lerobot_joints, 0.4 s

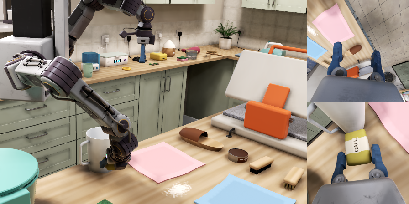R joints 113 50 25 95 19 -51 33, 336 -238 90, -25 65 -71, 93 36 0, 62. L joints 151 9 43 85 67 -62 -28, 399 147 375, 0 0 -100, 0 100 0, 72. Torso joints 687. Base. Camera 461 -1328 671, 0 95 -31, 100 2 6
{"right_j1.pos": 112.7, "right_j2.pos": 49.6, "right_j3.pos": 25.0, "right_j4.pos": 95.2, "right_j5.pos": 18.7, "right_j6.pos": -50.8, "right_j7.pos": 33.3, "right_grip.pos": 87, "left_j1.pos": 151.3, "left_j2.pos": 9.1, "left_j3.pos": 42.7, "left_j4.pos": 84.8, "left_j5.pos": 67.1, "left_j6.pos": -62.4, "left_j7.pos": -27.9, "left_grip.pos": 100, "t1.pos": 686.6, "forward.pos": 0.0, "left.pos": 0.0, "turn_left.pos": 0.0}

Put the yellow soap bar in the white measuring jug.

{"right_j1.pos": 141.0, "right_j2.pos": 45.1, "right_j3.pos": 21.8, "right_j4.pos": 113.8, "right_j5.pos": 35.7, "right_j6.pos": -39.7, "right_j7.pos": 42.0, "right_grip.pos": 64, "left_j1.pos": 151.3, "left_j2.pos": 9.0, "left_j3.pos": 42.7, "left_j4.pos": 84.8, "left_j5.pos": 67.1, "left_j6.pos": -62.4, "left_j7.pos": -27.9, "left_grip.pos": 100, "t1.pos": 686.6, "forward.pos": 0.1, "left.pos": 0.2, "turn_left.pos": 0.0}
